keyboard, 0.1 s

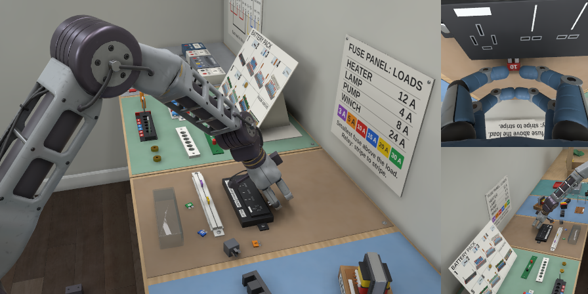R 153 652 822, 49 86 13, -25 -1 97, 13, tips 19 -15 131, 18 14 130, -18 6 130, -18 -6 130. Base. Camera 681, 0 52 85, 100 1 0

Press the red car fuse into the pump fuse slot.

> a1 x13
